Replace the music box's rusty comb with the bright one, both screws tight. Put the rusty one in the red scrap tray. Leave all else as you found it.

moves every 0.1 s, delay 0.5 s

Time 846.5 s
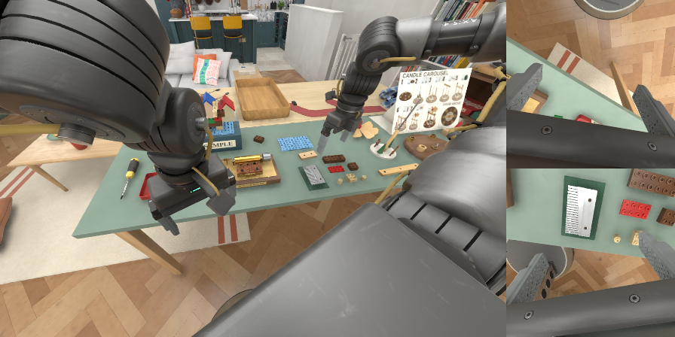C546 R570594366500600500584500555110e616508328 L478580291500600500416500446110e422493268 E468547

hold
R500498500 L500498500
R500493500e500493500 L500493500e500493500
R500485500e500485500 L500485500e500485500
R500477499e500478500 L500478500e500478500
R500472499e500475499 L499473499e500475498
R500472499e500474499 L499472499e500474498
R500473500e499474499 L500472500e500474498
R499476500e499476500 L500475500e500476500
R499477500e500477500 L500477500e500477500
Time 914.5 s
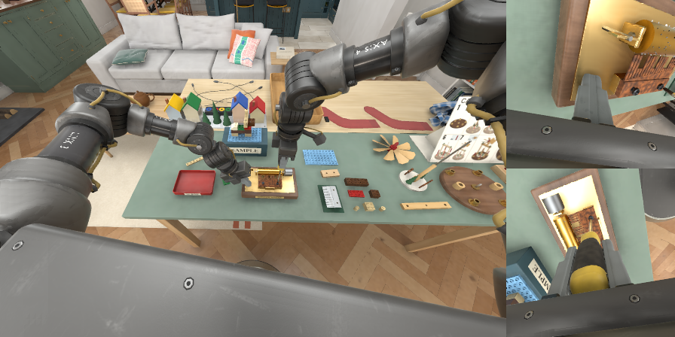C554 R528616339500600500468500405029e576516314 L499657341548588499588452498000e412563337 E510554

R500501501500567500500
R500500501500567500500
R500501500500567500500e504512503
R500501501500567500500e501503501
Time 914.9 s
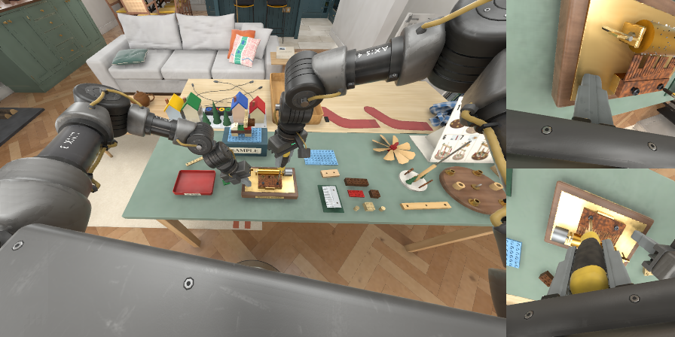C554 R528616339500600500406500466029e579521316 L499657341548588499588452498000e412563337 E510554

R500500501500567500500e500500500
R500500501499567500500e498499500
R500500501499567500500e500500500
R500500501500566500500e500500500
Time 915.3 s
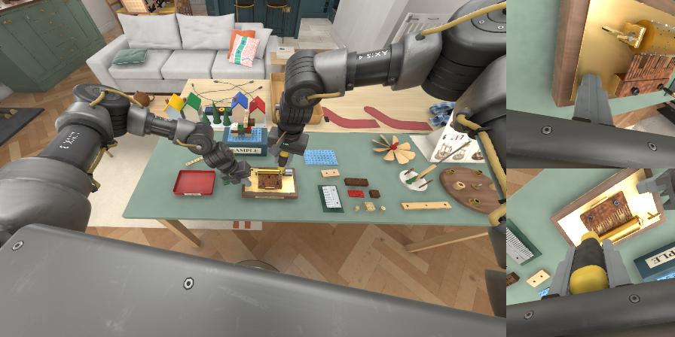C554 R528616339500600501421500562029e581525317 L499657341548588499588452498000e412563337 E510554

R500500501500567500500e500500500
R500501501500567500500e502501500
R500500501500567500500e501497499
R500501501500563500500
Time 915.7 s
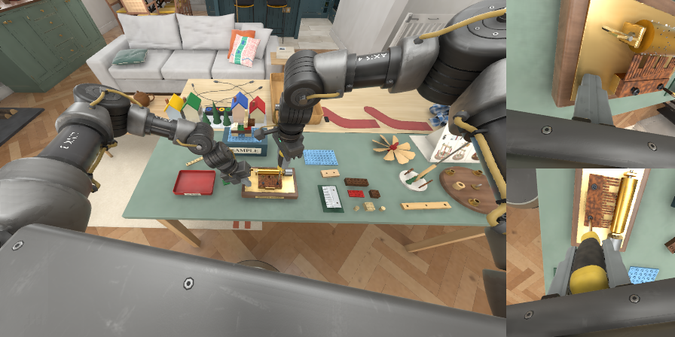C554 R528616339500600500488500599029e580525317 L499657341548588499588452498000e412563337 E510554

R500500501500542500500e501501500
hold
R501500501500504500500
hold
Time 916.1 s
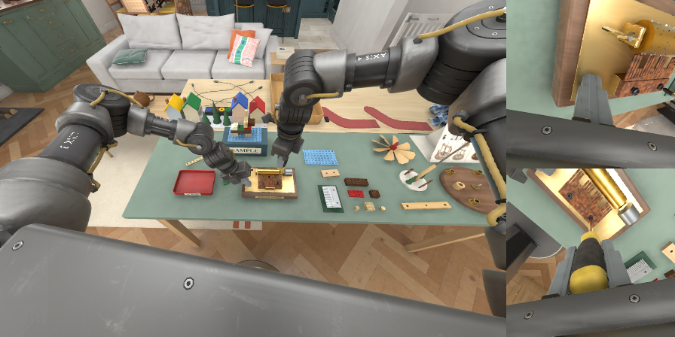C554 R528616339500600500569500572029e580525317 L499657341548588499588452498000e412563337 E510554

hold
R500504501500498500500
R500507501500492500500
R500507501500472500500
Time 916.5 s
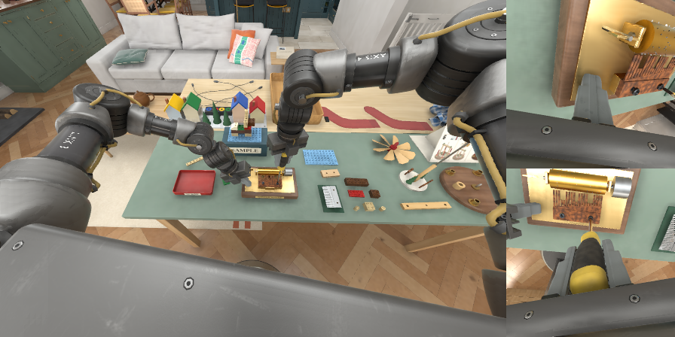C554 R528616339500600500595500531029e580525317 L499657341548588499588452498000e412563337 E510554

R500503501500450501500e497491498
R500503501500436501500
R500503501500433500500
R500503501500433500500e493487497
R500503501500433500500
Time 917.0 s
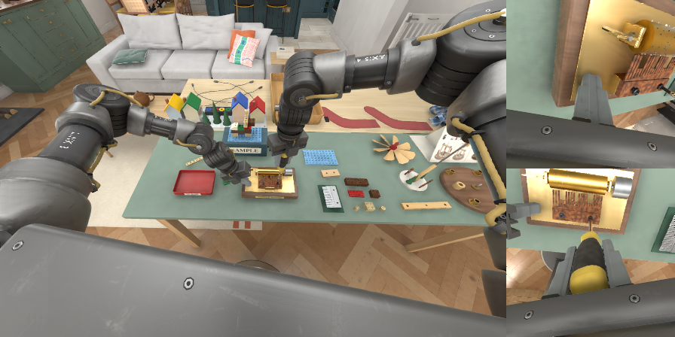C554 R528617339500600500593500538029e580526317 L499657341548588499588452498000e412563337 E510554

R500503500500433500500
R500503500500433500500e491487496
R500503501500432500500
R500503501500433500500
